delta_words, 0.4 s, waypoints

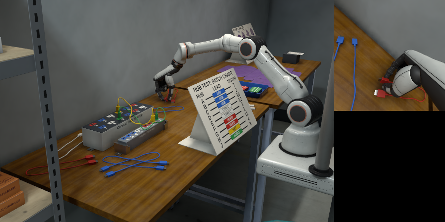R -7 660 1943, 9 99 -5, -91 10 40, 5, tips 21 41 177, 30 74 176, 9 62 105, -14 57 94, -30 55 84. Base. Camera 1560, 0 36 93, 100 -1 0

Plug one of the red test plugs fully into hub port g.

R right 1 down 3 near 1 tipaway 0 close 5t500506499i492505502m500501500r500500499l500500500 B500500500
